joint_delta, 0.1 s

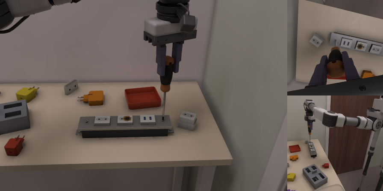R joints -27 95 81 88 85 99 72, 774 -169 195, 0 -1 -100, -72 69 0, 28. Torso joints 552. Base. Camera 208 -280 474, 81 24 -53, 30 -95 2

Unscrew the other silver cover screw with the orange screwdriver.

R499506510499495484192490 B500500500
